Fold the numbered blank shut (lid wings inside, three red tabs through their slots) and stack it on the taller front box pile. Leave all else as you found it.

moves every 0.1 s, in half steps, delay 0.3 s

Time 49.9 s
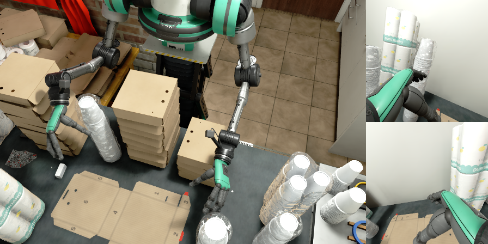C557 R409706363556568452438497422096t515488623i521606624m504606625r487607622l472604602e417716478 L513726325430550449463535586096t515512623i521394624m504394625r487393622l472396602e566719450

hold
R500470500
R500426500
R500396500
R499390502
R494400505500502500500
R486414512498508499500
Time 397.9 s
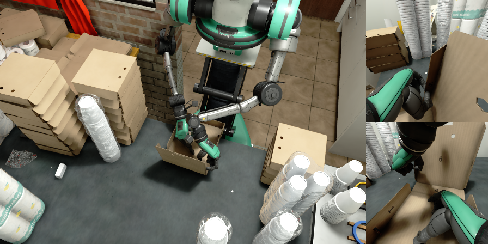C557 R514795413558578478466499406068t515489623i515600625m506544574r490540566l479539560e476749529 L525777374482586452406500534000t518463606i519449607m507455563r490457555l478458551e588731434

L512476544e519524521
L510482550499502502500e505560571
Rt494509501 L515490551497500500500e498574600
R504520505i499491502 L518496546e499554586
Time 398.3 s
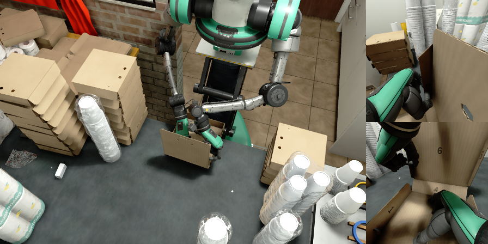C557 R514795413558578478466499406068t515488623i515600625m506544574r490540566l479539560e476749529 L528770382482585451406500534000t517463606i519449607m507455563r490457555l478458551e594733436

R504520505 L512500534e501530556
Rt494509502 L505498516t501492496i502511492
hold
Ri499492501
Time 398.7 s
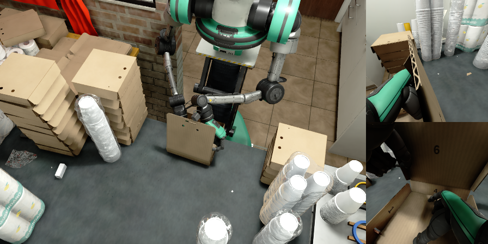C557 R514795413558578478466499406068t515488623i515600625m506544574r490540566l479539560e476749529 L531769391482585450406500534000t517463606i519449608m507455563r490457555l478458551e594745452

Rt494508501
Ri499493501
hold
Rt494508501
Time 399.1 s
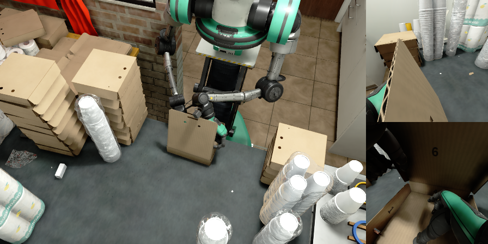C557 R514795413558578478466499406068t515488623i515600625m506544574r490540566l479539560e476749530 L532769392482585450406500534000t517462606i520449608m507455563r490457555l478458551e594745453

Ri499492501
Rt494507501i499491502
hold
Rt494506501
hold
Rt494506500i499492501
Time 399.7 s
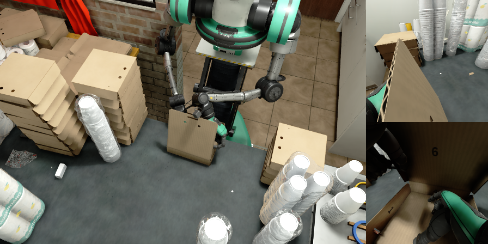C557 R514795413558578478466499406069t515488623i515600625m506544574r490540566l479539560e476749530 L532769393482585450406500534000t517462606i520449608m507455563r490457555l478458551e594745453

Rt494505500
hold
hold
Rt494505501
hold
hold
Rt494505500
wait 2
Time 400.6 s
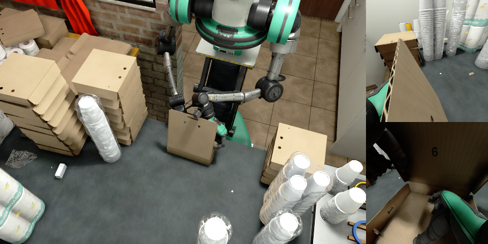C557 R513795413558578478466499406068t515488623i515599625m506544574r490540566l479539560e476749529 L532769393482585450406500534000t517462606i520449608m507455563r490457555l478458551e594745453

Lt502492496
Rt494505501
hold
hold
Rt494505500
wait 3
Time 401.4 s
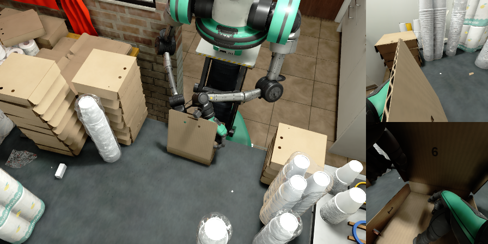C557 R514795413558578478466499406068t515488623i515599625m506544574r490540566l479539560e476749529 L532769393482585450406500534000t518462607i520449608m507455563r490457555l478458551e594745453

hold
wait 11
L487492473
L476490445503500500500
Rt494504500 L470494426506500499500
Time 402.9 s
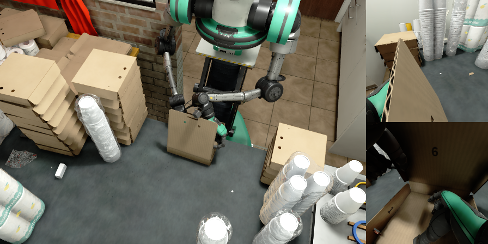C557 R514795413558578478466499406068t515489622i515599625m506544574r490540566l479539560e476749529 L532769393482585450406500534000t518462607i520449608m507455563r490457555l478458551e594745453

L466502421506502499500
L468514419504506498500
L468522422504510498500
L472530430504512498500
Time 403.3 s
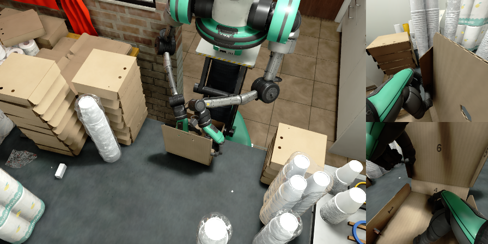C557 R514795413558578478466499406068t515489622i516599625m506544574r490540566l479539560e476749529 L527769379483586453406500534000t519462607i520449608m507455563r490457555l478458551e586740447

L477532441503514500500
L486522465502512501500e493484482
L493508485e503494490
L498500496
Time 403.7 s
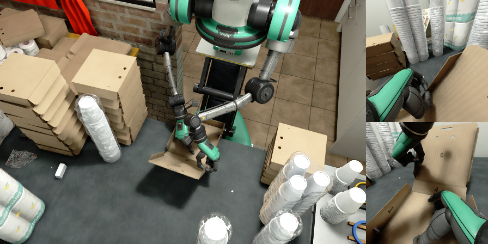C557 R514795413558578478466499406067t516489622i515600625m506544574r490540566l479539560e476749529 L521775365481588457409501541000t519462607i520449608m507455563r490457555l478458551e579734442

hold
hold
L498500499
hold
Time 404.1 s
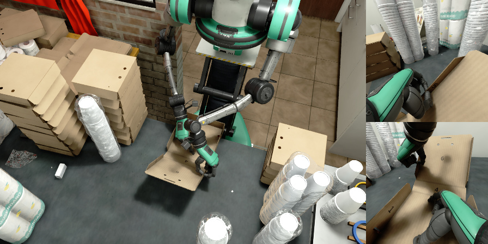C557 R514795413558578478466499406067t516489622i516599625m506544574r490540566l479539560e476749529 L521776364480588457410500543000t519462607i520449608m507455563r490457555l478458551e579733441

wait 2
L500502497
Lt501496498i501506496
Lt500499500i500501500
Rt494503500 Lt500501500i500499500
Lt500502500i499499500
Lt500503500i500498500
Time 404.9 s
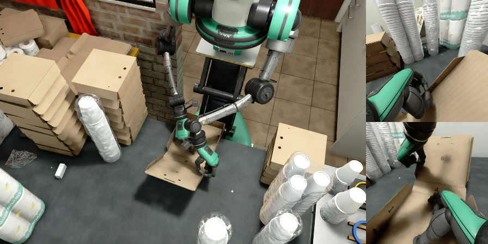C557 R514795413558578478466499406067t516489622i516599625m506544574r490540566l479539560e476749529 L521776364479588457410500543000t519462607i521449608m507455563r490457555l478458551e579734441

Lt500503500i500498500
Lt499507499i498489499m500501504r500501502l500501501
Rt495503500i498492501 Lt498512499i497485499m500502507r500502506l501502505
Lt498515500i497483499m500501509r500501504l500502504
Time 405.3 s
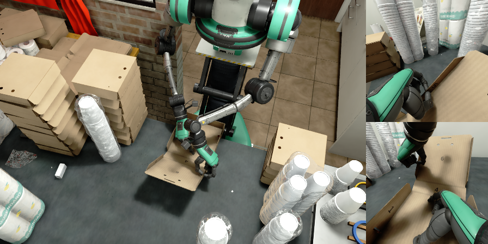C557 R514795413558578478466499406067t516489622i516599625m506544574r490540566l479539560e476749529 L521776364479588457410500543000t519465607i520447609m507455563r490457555l478458551e579734441

Lt499510501r500501507l501502504
Ri498492502 Lt499503500m500499504l500501504
Lm500500502r500501505l501501504
Lm500500502r500500502l500500503
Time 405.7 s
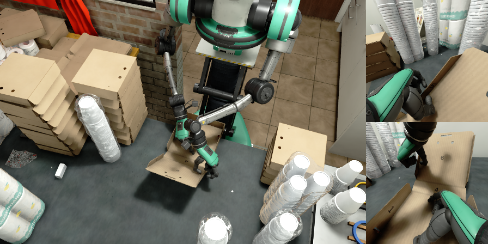C557 R514795413558578478466499406067t516489622i516599625m506544574r490540566l479539560e476749529 L521776364479588457410500543020t517478606i517430608m507457571r490459560l478460555e579734441

Lr500500501
hold
hold
Ri498493501
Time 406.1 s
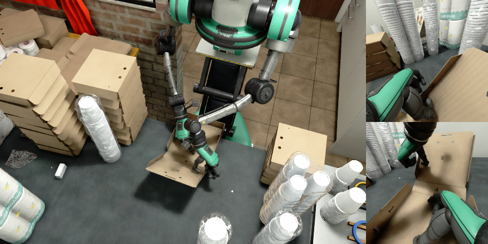C557 R514795413558578478466499406067t516489622i515599626m506544574r490540566l479539560e476749529 L521776364479588457410500543022t516479606i517427607m507457574r490460566l478461559e579734441

hold
Ri498494501
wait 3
Ri498494501
hold
hold
Ri497495500
hold
hold
Ri498494501
Rt496503500
Ri498493502
Ri499492502
Ri499491502
